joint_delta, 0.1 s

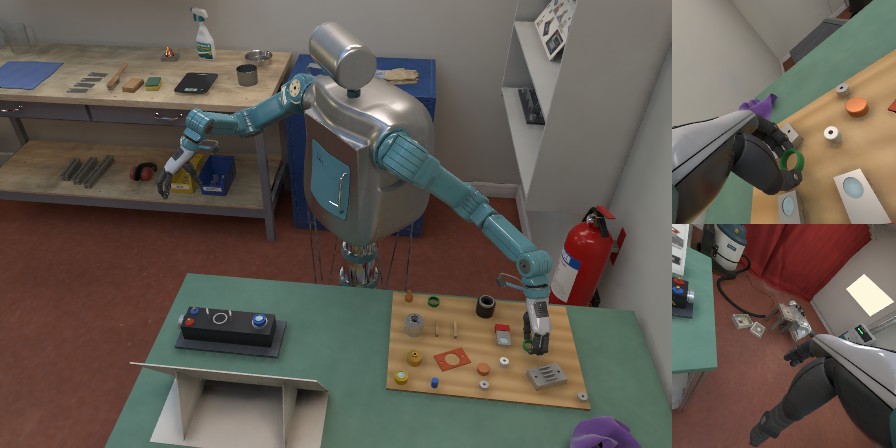R joints 29 47 -16 118 40 -90 31, 472 -315 249, 0 0 -100, 100 0 0, 96, tips 15 -12 123, 21 106 124, 4 106 125. L joints -45 4 83 94 57 -55 -18, -93 655 68, -1 0 -100, -42 -91 0, 28, tips 16 -25 124, 24 -69 125, 7 -68 125. Torso joints 449. Base. Camera 866 1157 1283, -43 -64 -64, -83 56 -1

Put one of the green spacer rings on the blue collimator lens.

L536483468597406466598485t502483495i499510498m500509497 B500500500
